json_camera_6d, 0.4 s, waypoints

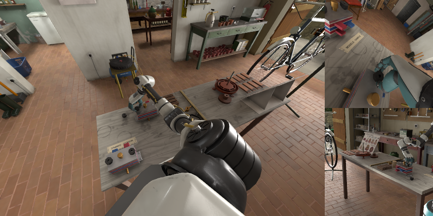R -181 4 805, 1 66 75, -93 28 -23, 23, tips 3 28 122, 26 63 125, 7 69 125, -10 41 58, -22 41 52. Base. Head -50 49. Camera 729, 0 -66 -75
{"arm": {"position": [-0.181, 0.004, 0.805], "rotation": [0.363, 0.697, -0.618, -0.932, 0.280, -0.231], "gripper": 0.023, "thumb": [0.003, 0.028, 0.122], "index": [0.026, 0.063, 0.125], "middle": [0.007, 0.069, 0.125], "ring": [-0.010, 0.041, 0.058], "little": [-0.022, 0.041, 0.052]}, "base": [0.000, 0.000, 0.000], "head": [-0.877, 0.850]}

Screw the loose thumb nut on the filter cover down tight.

{"arm": {"position": [-0.183, 0.007, 0.805], "rotation": [0.141, 0.737, -0.661, -0.990, 0.109, -0.090], "gripper": 0.000, "thumb": [0.026, 0.063, 0.108], "index": [0.022, 0.050, 0.120], "middle": [0.006, 0.047, 0.116], "ring": [-0.011, 0.042, 0.057], "little": [-0.022, 0.042, 0.051]}, "base": [0.000, 0.000, 0.001], "head": [-0.876, 0.850]}
